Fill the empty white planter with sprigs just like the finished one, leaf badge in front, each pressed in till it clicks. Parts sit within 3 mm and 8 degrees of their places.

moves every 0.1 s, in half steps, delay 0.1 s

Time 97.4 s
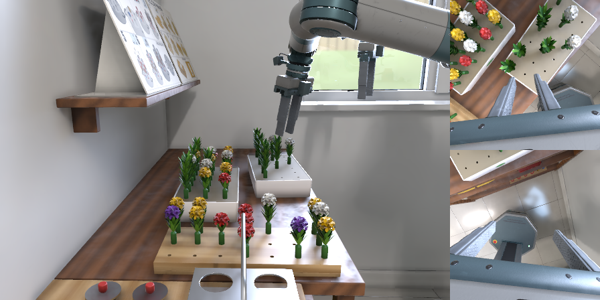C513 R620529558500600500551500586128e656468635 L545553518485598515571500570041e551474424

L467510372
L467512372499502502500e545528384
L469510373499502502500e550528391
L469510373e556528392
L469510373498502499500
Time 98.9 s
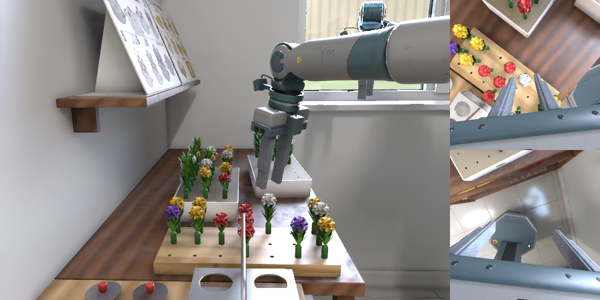C513 R620529558500600500551500586128e656468635 L524567441486598516574500568041e586496363

hold
hold
hold
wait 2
L502496504
hold
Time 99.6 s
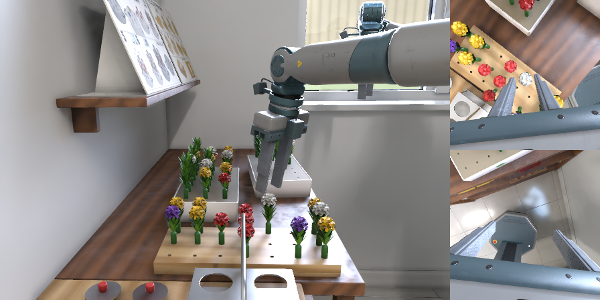C513 R620529558500600500550500586128e656468635 L524568440486598515574500568041e586496363

hold
hold
L503522500500502500500
L504546498
L504556498
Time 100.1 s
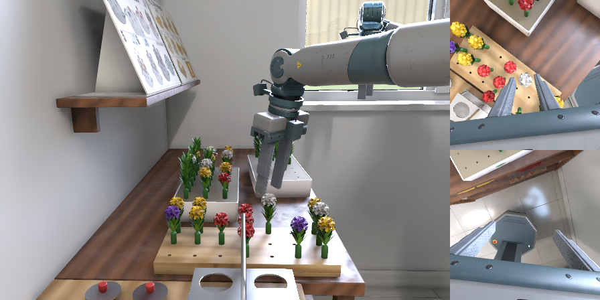C513 R620529558500600500551500586128e656468635 L524570440486598515574500567041e586496363

L506544499
L504522501
hold
hold
L502498501500500500482
hold
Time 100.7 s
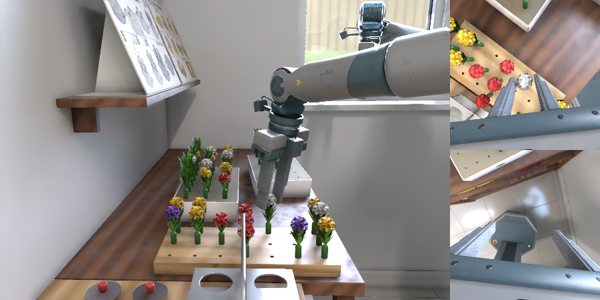C513 R620529558500600500551500586128e656468635 L524577440486598515574500567041e586497364

hold
hold
hold
hold
hold
L504472501500500500496
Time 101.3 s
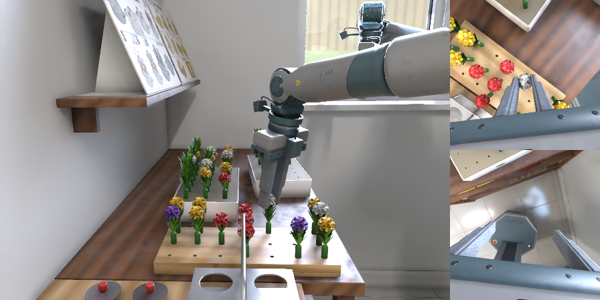C513 R620529558500600500551500586128e656468635 L524577440486598515574500567026e585497364

L503446502
L504418515
Re497502498 L505408531e481474516
L506408559
L507416585
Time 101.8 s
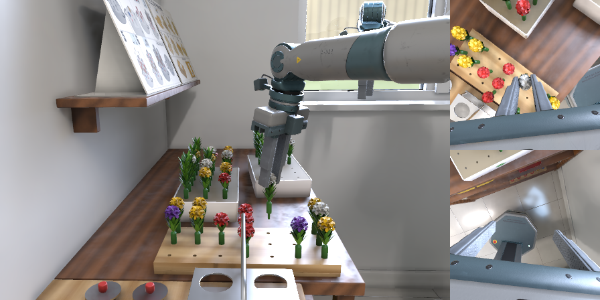C513 R620529558500600500551500586128e656468635 L524564443486598516574500567025e585496364

L509432606
L511444617500498500500
L510452621e432450586
L510456621
L510456621500498500500
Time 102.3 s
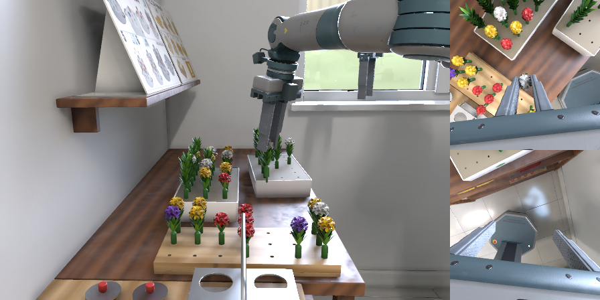C513 R620529558500600500551500586128e656468635 L526550467486598515573500568025e572486378

L510454621
L512456623502498501500
L512456623502496501500e453456605
L512456623e460452609
L510454621
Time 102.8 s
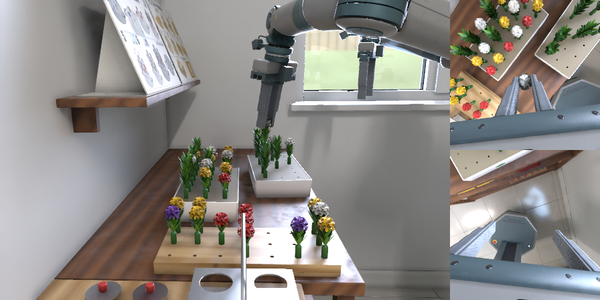C513 R620529558500600500551500586128e655468635 L527541494486598514572500569025e560476400

L512456620500498500500
L510456621
L512458623502498501500
L512460623502498501500e487468619
L514472624e492474623
